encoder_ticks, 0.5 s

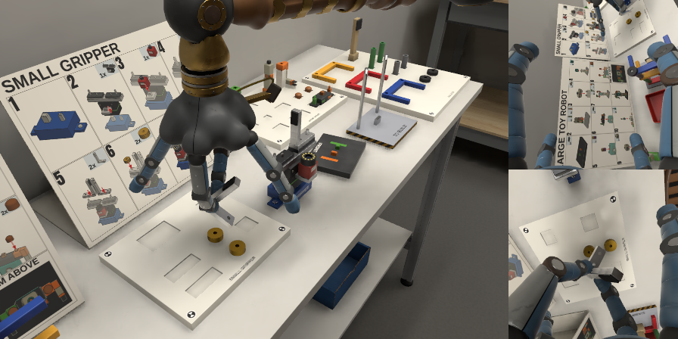R joints 18 80 -89 88 80 -90 -51, 699 41 962, 0 0 -100, -51 86 0, 10, tips 0 -15 178, 121 0 175, 0 15 179, -127 0 173. L joints 80 55 -50 99 102 -89 33, 659 499 1186, 51 -70 -50, -86 -48 -19, 195, tips 0 110 179, 110 0 179, 0 -110 179, -110 0 179. Torso joints 355. Camera 296 391 1387, 55 -60 -58, -75 -67 -1
2250,2956,1030,3044,2953,1028,1471,10,0,-15,178,121,0,175,0,15,179,-127,0,173,2961,2675,1485,3169,3210,1032,2420,195,0,110,179,110,0,179,0,-110,179,-110,0,179,355

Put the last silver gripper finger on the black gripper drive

2329,2961,1060,3101,2962,986,1882,0,0,2,169,121,0,176,0,-8,164,-130,0,170,2961,2676,1485,3168,3210,1032,2420,195,0,110,179,110,0,179,0,-110,179,-110,0,179,355
